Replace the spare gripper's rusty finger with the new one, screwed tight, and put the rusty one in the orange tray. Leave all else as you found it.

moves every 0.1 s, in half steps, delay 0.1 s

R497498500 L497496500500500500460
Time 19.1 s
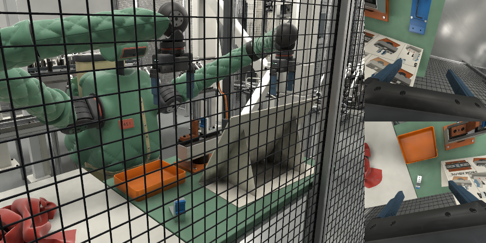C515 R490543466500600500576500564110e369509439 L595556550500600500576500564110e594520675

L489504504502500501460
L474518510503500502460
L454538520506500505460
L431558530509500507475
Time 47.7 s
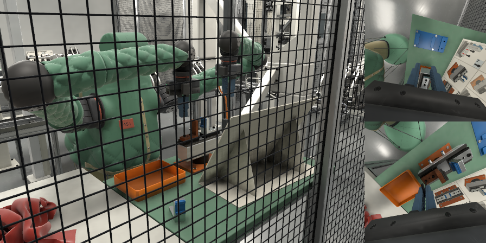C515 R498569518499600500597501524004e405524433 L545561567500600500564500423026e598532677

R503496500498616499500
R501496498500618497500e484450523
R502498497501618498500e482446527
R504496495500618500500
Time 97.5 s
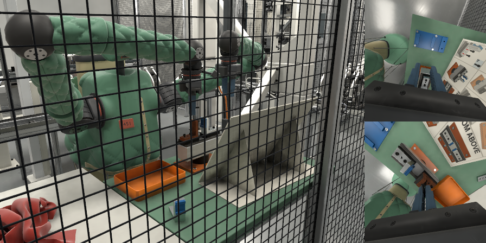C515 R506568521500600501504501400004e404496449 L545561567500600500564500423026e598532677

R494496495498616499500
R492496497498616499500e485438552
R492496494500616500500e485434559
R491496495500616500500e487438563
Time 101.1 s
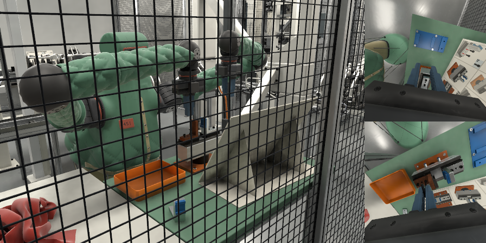C515 R503569523501600500581500559004e414526434 L545561567500600500564500423026e598532677

R492498497500386500500e522566484
R494500495500390500500e521560489
R495500496499390502500e524562488
R496496499499432502500e509524495
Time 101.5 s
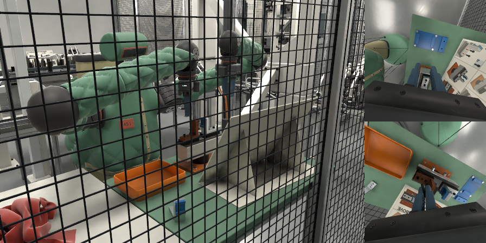C515 R502569521501600500508500600004e418538431 L545561567500600500564500423026e598532677

R497492500502494501500e485466506
R496490505502550501500e475444509
R497490508500590500500e480444513
R499496507500606500500e483446515
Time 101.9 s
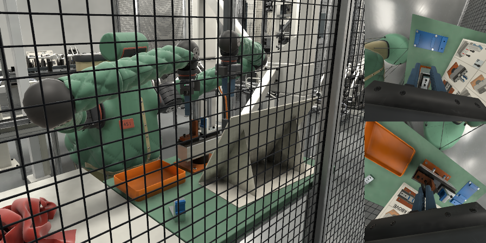C515 R502568522500600500515500599004e416534432 L545561567500600500564500423026e598532677

R502496504501612498500
R502496504501612498500e485450516
R504498505500614500500
R505496504500610500500
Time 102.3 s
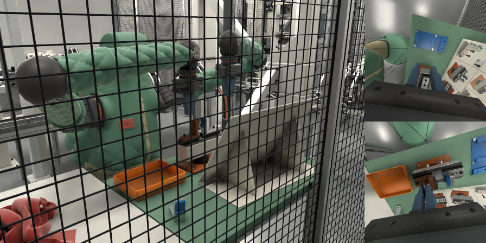C515 R503568523500600500583500555004e412522435 L545561567500600500564500423026e598532677

R503496502501604498500
R503496500501596498500
R504498498500604500500
R504498498500610500500
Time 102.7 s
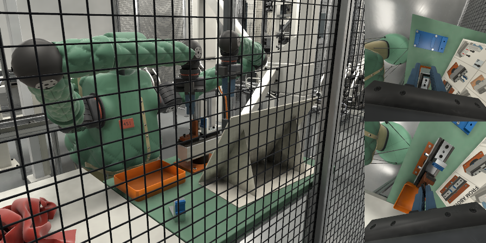C515 R504568523500600500598500480004e410512440 L545561567500600500564500423026e598532677

R504496498500618500500e485446529
R502496494501620498500
R501496493500618500500e480442535
R499498492500618500500
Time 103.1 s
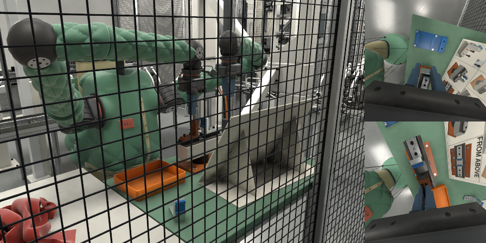C515 R505568522500600500547500412004e406500446 L545561567500600500564500423026e598532677

R498496493498616499500e483440542
R496496492500618500500
R495496494500618500500e484440551
R492498494500618500500e486436557
